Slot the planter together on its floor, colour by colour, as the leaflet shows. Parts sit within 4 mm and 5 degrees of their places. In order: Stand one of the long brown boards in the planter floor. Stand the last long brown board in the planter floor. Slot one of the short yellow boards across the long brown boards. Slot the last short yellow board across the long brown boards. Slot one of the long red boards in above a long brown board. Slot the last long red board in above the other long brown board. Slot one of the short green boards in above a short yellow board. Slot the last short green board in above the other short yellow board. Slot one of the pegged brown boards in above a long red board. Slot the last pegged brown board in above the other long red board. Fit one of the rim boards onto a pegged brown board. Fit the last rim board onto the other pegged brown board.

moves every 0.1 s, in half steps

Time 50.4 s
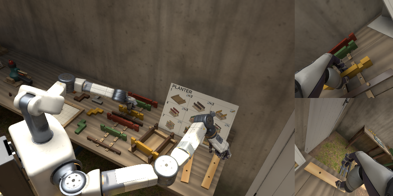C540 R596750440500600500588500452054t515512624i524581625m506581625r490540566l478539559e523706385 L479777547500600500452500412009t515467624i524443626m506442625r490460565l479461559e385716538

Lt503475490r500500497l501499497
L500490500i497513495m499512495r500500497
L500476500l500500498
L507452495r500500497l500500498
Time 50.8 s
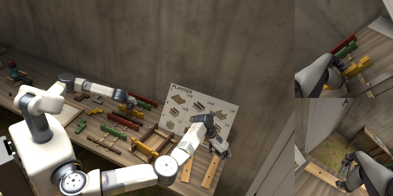C540 R596750440500600500588500452054t515512624i524581625m506581625r490540566l478539559e523706385 L479776547500600500452500412008t515466624i523442626m505443625r490460561l479460556e385715538

L517430483e517470500
L537424462500504500500r500500497l500499498e537466496
L557436442500506500500e559472490
L572452429500508500500t502476490r500499498l500499498e574478484
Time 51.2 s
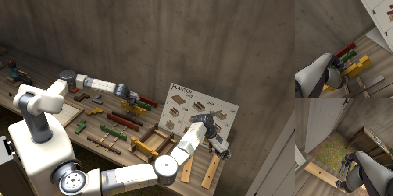C540 R596749439500600500588500452054t515512624i524581625m506581625r490540566l478539559e523706385 L485763541501600500450500413008t515466624i523442626m505443625r490460558l479460553e391710537

L578462423501508502500
L581466420500508500500
L581470420500508500500r499499499l500499499
L580480419500508500500e589488459
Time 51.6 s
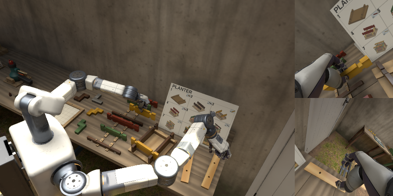C540 R596750439500600500588500452054t515512624i524581625m506581625r490540566l478539559e523706385 L501756526500600500446500416008t515466624i523442626m505443625r490459557l478459552e408707532

L581486418500508500500
L581492418500506500500r500499499
L581498418500506500500
L580500419499508498500e579498439
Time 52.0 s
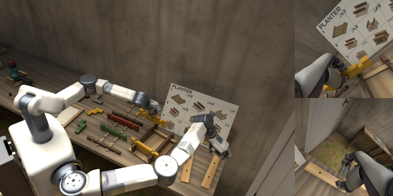C540 R596750440500600500588500452054t515512624i524581625m506581625r490540566l478539559e523706385 L517754509500600500442500419008t515466624i523442626m505443625r490457556l478458551e425706521

L576502424499508498500
L560508440
L538520461500504500500
L517524483
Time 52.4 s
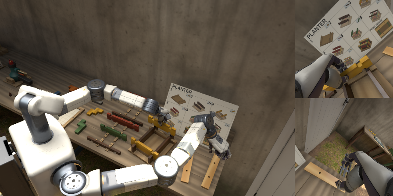C540 R596750439500600501588500452054t515512624i524581625m506581625r490540566l478539559e523706385 L529756497500600500438500421008t515466624i523442626m505443625r490457556l478458551e436707510

L505516494
Lt501477491
hold
hold
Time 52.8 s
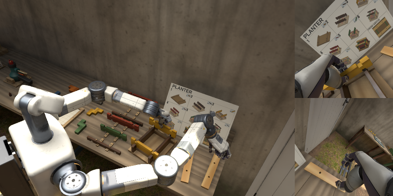C540 R596750440500600500588500452054t515512624i524581625m506581625r490540566l478539559e523706385 L529758496500600500438500422008t515466624i523442626m505443625r490457556l478458551e437708510

L500502500505502497500
L499504498508504494500
L497506500507504495500
L498508501
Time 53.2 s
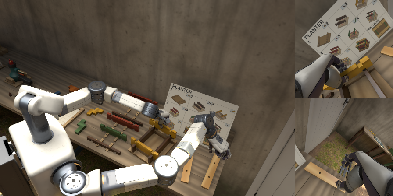C540 R596750440500600500588500452054t515512624i524581625m506581625r490540566l478539559e523706385 L529759496503600503437504423008t514466624i523443626m505443625r490457556l478458551e436709510

L500514500
L500520500
L502522499
L500520500
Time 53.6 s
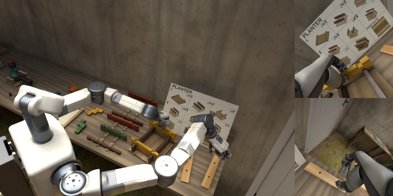C540 R596750439500600500588500452054t515512624i524581625m506581625r490540566l478539559e523706385 L529761496503600503436504423008t514466624i523443626m505443625r490457556l478458551e436710510

L500514500
hold
L500502500
hold
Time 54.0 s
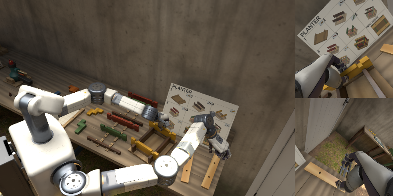C540 R596750439500600500588500452054t515512624i524581625m506581625r490540566l478539559e523706385 L529764496503600503436504423008t514466624i523442626m505443625r490457556l478458551e436711510

hold
L500510500
L500520500e503502498
L498524501
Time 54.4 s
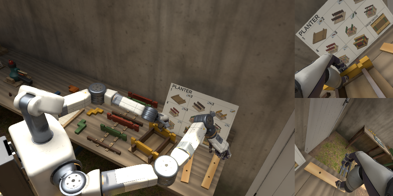C540 R596750439500600500588500452054t515512624i524581625m506581625r490540566l478539559e523706385 L529766496503600504436504423008t514466624i523442626m505443625r490457556l478458551e436712510

L500520500
hold
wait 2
L500508500t501482494i499510496m500509496
L500502500500500500500t500494499i500504499m500503499
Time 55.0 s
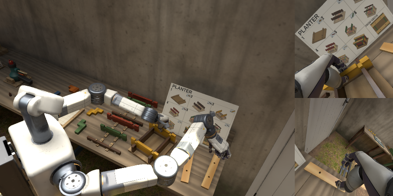C540 R596749439500600501588500452054t515512624i524581625m506581625r490540566l478539559e523706385 L529766496503600504437505423008t514466624i523442626m505443625r490457556l478458551e436712510

L500500500t500501500i500499500m500499500
L500498500t500503500i500497500m500497500
L500482500t500504500i500495500m500495500
L498464504t500501500i500497500m500498500r500501502l500501501
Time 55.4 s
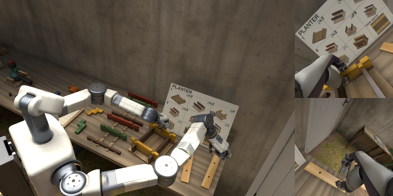C540 R596750439500600500588500452054t515512624i524581625m506581625r490540566l478539559e523706385 L529765496503600504436505423015t514469624i524439626m505440626r490457556l478458551e436712510

L490450524500498500500t500504500i499494500m500494500r500502503l500500502
L479450549500496500500t501503500i500496500m501495500r500502506l501502505
L468466582498494501500r500500504l500501503
L462488601498494501500r500500503l501503504e450488548
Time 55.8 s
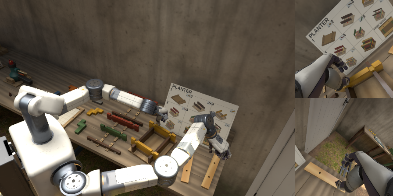C540 R596750439500600501588500452054t515512624i524581625m506581625r490540566l478539559e523706385 L526756505503600504438505422024t515473624i524434626m506434626r490459561l478460555e431708515

L458504613498494501500r500500502l501502503
L458510613498494501500r500500502l501501504
L460510612498492501500r500500502l500500502
L458514611498492501500r500500502e452506532
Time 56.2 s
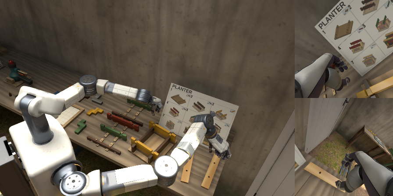C540 R596750440500600501588500452054t515512624i524581625m506581625r490540566l478539559e523707385 L518758526502600502442503419024t515473624i524434626m506433626r490459564l479462559e421708524

L458516613498492501500r500500502l500499501e452502529
L458518613498494501500
L457522612498494501500r500500501
L458522611500492500500
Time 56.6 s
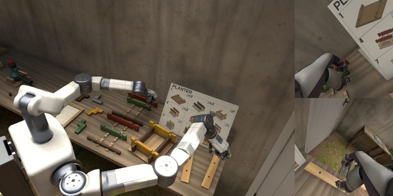C540 R596750439500600500588500452054t515512624i524581625m506581625r490540566l478539559e523706385 L510761548501600501445501416024t515473624i524434626m506433626r490459566l479461560e412710529

L458526611500492500500
L462528608500492500500e481510508
L462528606498494501500e486508505
L464530594498494501500e494508502
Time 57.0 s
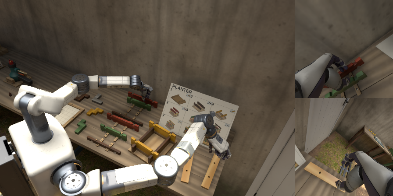C540 R596750439500600501588500452054t515512624i524581625m506581625r490540566l478539559e523706385 L503766570501600500450501414024t515473624i524434626m506433626r490459566l479461560e408712531

L470524575
L481516553500496500500
L490508527
L497502510
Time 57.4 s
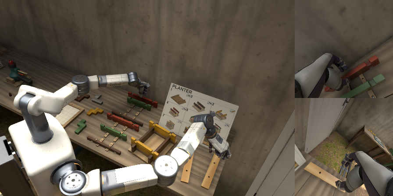C540 R596750440500600500588500452054t515512624i524581625m506581625r490540566l478539559e523706385 L498770581500600499452500412024t515473624i524434626m506433626r490459566l479461560e408714531

hold
hold
L500514500
L502528499t500495500i500506500m501506500
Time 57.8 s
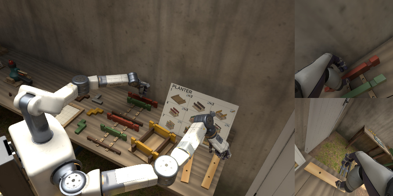C540 R596750439500600501588500452054t515512624i524581625m506581625r490540566l478539559e523706385 L498771582500600500452500412024t515473624i524434626m506433626r490459566l479461560e408714531

L502538499
L502534499i500507499m500506499
L500522500t500496500i500507499m500506499
Lt500496500i500506500m500506500
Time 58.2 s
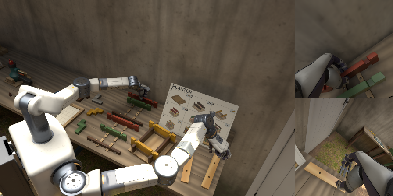C540 R596750440500600500588500452054t515512624i524581625m506581625r490540566l478539559e523706385 L498777581500600500452500412012t515468625i524442626m506441625r490459566l479461560e409717530

L498502501t500501500i499500500
Lt500494498i499502499m500501499l500500499
Lt501484495i498507497m499505497r500500498l500500498
Lt502475491i498511496m499509495r500500497l501500497
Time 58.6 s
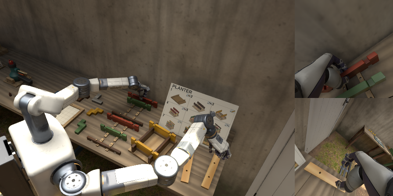C540 R596750439500600501588500452054t515512624i524581625m506581625r490540566l478539559e523706385 L498777581500600500452500412010t515467624i524442625m507442625r490459565l478461559e409717530

Lt503475490i498512495m499511494
L500490500i498514495m499512494r500500497l501499497
L500474500r500500497
L501446494l500500498
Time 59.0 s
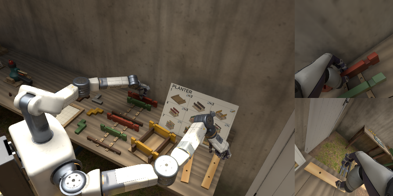C540 R596750440500600500588500452054t515512624i524581625m506581625r490540566l478539559e523706385 L498774582500600500452500412008t515466624i524443626m506442625r490459561l479460555e409717530

L497422482r500500497l500500498
L493414463500508500500
L489424444501522502500r500499497l500499498e453464521
L487442426500536500500e443468523
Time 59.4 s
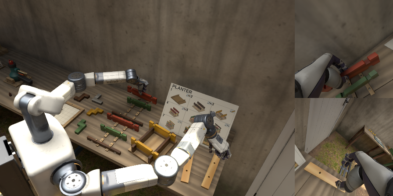C540 R596750439500600501588500452054t515512624i524581625m506581625r490540566l478539559e523706385 L497761575500600500447500415008t515466624i524443626m506442625r490459559l479460553e403710534

L486456412500542500500
L482466402498542501500r499499498l500499498
L483466397498542501500
L483468397498542501500
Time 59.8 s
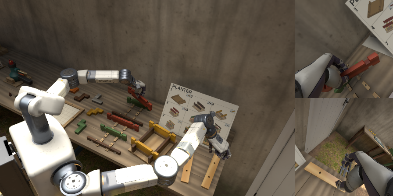C540 R596750440500600501588500452054t515512624i524581625m506581625r490540566l478539559e523706385 L493752555500600501424500435008t515466624i524443626m506442625r490458556l478458551e392707537

L489470398500544500500
L494474399498544501500
L500478400498542501500e491490501
L506482402498542501500e500492500
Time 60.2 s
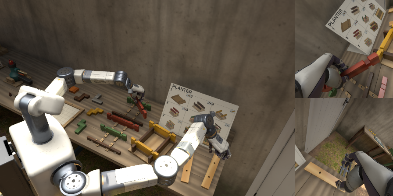C540 R596750440500600500588500452054t515512624i524581625m506581625r490540566l478539559e523706385 L492747535499600501408500460008t515466624i524443626m506442625r490458556l478458551e388705538

L512484403499542498500e510492497
L519490406498542501500
L524492407498542501500
L531494409498540501500
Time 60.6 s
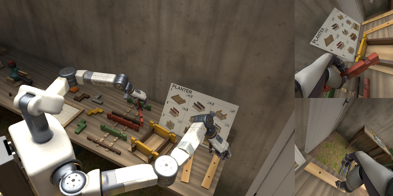C540 R596750439500600500588500452054t515512624i524581625m506581625r490540566l478539559e523706385 L495745517499600500401499487008t515466624i524443626m506442625r490458556l478458551e391704537

L537498410499542498500
L543502413500542500500
L549506414500542500500e564502479
L555508415500540500500
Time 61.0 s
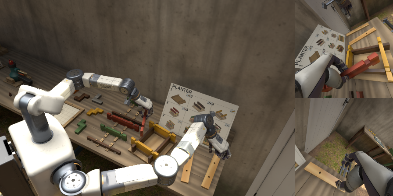C540 R596749440500600500588500452054t515512624i524581625m506581625r490540566l478539559e523706385 L504746500499600501401499515008t515466624i524443626m506442625r490458556l478458551e402706534

L561512417500540500500
L565514419500542500500
L570518418499542498500
L570518418499540498500
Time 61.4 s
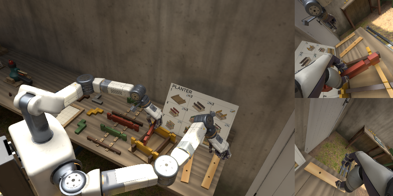C540 R596750440500600500588500452054t515512624i524581625m506581625r490540566l478539559e523706385 L517749484500600501409499542008t515466624i524443626m506442625r490458556l478458551e418708526

L568516422500540500500e584514438
L557514432500534500500e573508441
L546510448500526500500e553506450
L528506467499516498500
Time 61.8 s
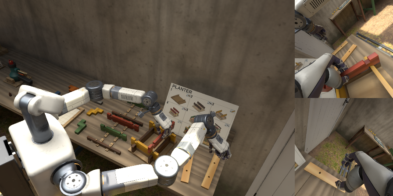C540 R596750439500600500588500452054t515512624i524581625m506581625r490540566l478539559e523706385 L526751472499600500419499559008t515466624i524443626m506442625r490458556l478458551e432711514

hold
hold
L498500501
L500500500500500500500
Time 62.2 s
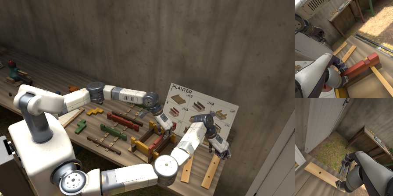C540 R596750440500600500588500452054t515512624i524581625m506581625r490540566l478539559e523706385 L528752470500600500421500562008t515466624i524443626m506442625r490458556l478458551e434711513

Lt503477491i496514494r500499500
hold
hold
L497500500497498500500
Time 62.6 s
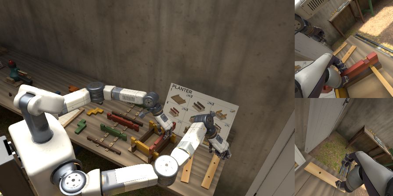C540 R596750439500600500588500452054t515512624i524581625m506581625r490540566l478539559e523706385 L528752470500600500421500562008t515466624i522443626m506443625r490457556l478458551e434711513

L496502498494496499500
L496506498
L497508500
L500512500
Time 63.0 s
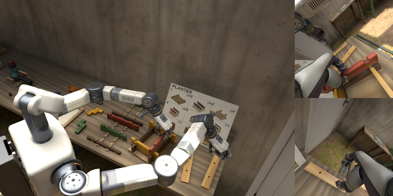C540 R596750440500600500588500452054t515512624i524581625m506581625r490540566l478539559e523706385 L527753470500600498420501561008t515466624i522443626m506443625r490457556l478458551e433713513

L500518500
L500522500
L500522500
L501514502
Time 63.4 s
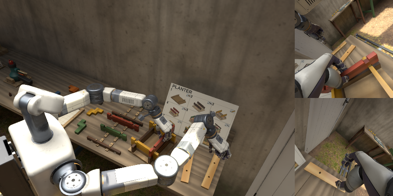C540 R596750439500600501588500452054t515512624i524581625m506581625r490540566l478539559e523706385 L527757470500600498420501561008t515466624i522443626m506443625r490457556l478458551e433715513

L500506500t502477492
hold
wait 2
L500498500
L500492500500502500500
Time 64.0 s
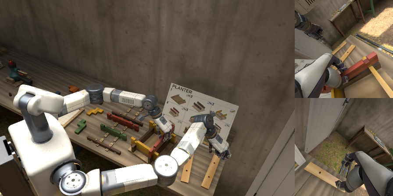C540 R596750439500600501588500452054t515512624i524581625m506581625r490540566l478539559e523706385 L527757470500600498420501560008t515466624i522443625m506443625r490457556l478458551e433715513

L500492500500504500500
L500496500499506498500
L499502498
L499508498
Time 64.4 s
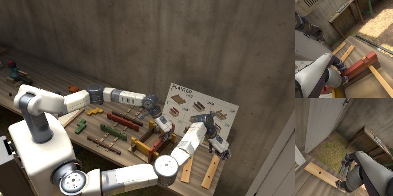C540 R596750440500600500588500452054t515512624i524581625m506581625r490540566l478539559e523706385 L527756470500600497422502563008t515466624i522443625m506443625r490457556l478458551e433715513

L500508500
hold
Lt501476490i499514494
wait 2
L500498500501502502500
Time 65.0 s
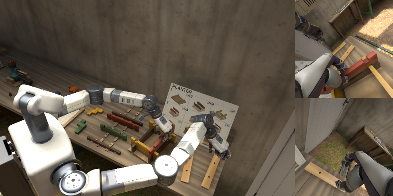C540 R596750440500600500588500452054t515512624i524581625m506581625r490540566l478539559e523706385 L527757470501600497422502563008t515466624i524443625m506443625r490457556l478458551e433716513

L500492500
L502492499500506503500
L502496499500508503500
L500504497501506502500
